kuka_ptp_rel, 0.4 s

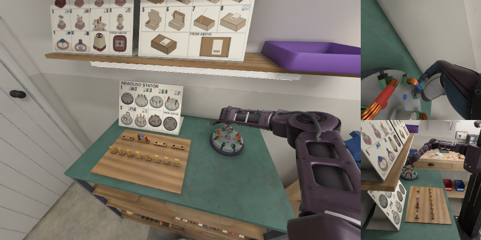R joints 95 45 -121 78 47 -60 69, 618 -358 937, -3 -36 -93, 94 -34 10, 9, tips 13 24 104, 13 53 105, 5 38 53, -9 36 48, -18 35 43. Torso joints 688. Base. Head -7 39. Camera 136 -14 1419, 77 -10 -64, -13 -99 0

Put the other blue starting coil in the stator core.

PTP_REL {A1 0.45, A2 0.28, A3 0.06, A4 0.62, A5 0.10, A6 -0.43, A7 -0.12}
GRIP(13.4)
SET_thumb({thumb_x -0.1, thumb_y 2.5, thumb_z -0.1})
SET_middle({middle_x 0.0, middle_y -0.8, middle_z 5.7})
SET_ring({ring_x 0.1, ring_y -3.0, ring_z 5.0})
SET_little({little_x -0.7, little_y -0.6, little_z 4.2})
